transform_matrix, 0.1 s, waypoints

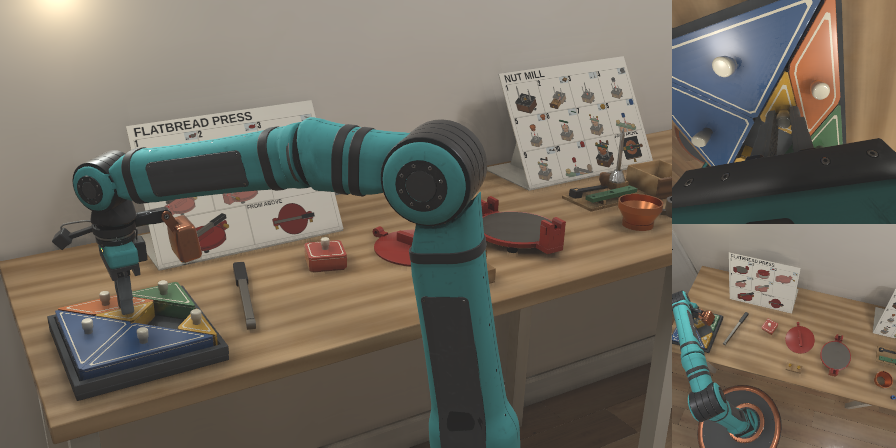R 125 626 922, 1 -1 -100, 74 68 0, 17. Base. Camera -957 -107 1593, 88 29 -39, 30 -95 -2
matrix: -0.675 0.737 0.013 0.125 0.737 0.676 -0.013 0.626 -0.018 0.001 -1.000 0.922; gripper: 0.017
base: 0.000 0.000 0.000

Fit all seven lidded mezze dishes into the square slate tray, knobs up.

matrix: -0.675 0.737 0.014 0.125 0.737 0.675 -0.014 0.626 -0.020 0.001 -1.000 0.920; gripper: 0.044
base: 0.000 0.000 0.001
